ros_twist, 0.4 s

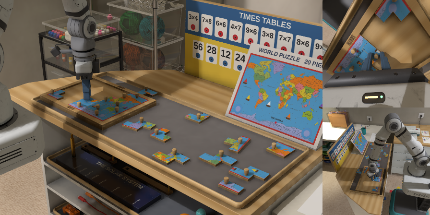R 448 109 41, 0 0 -100, 66 75 0, 22. Base. Camera -355 -1034 667, 63 64 -44, 71 -71 0

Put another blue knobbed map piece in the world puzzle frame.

twist: {linear: {x: 0.007, y: -0.029, z: 0.075}, angular: {x: 0.00, y: 0.00, z: 0.00}}
gripper: {position: 0.022}
cmd_vel: {linear: {x: 0.000, y: 0.000}, angular: {z: 0.000}}
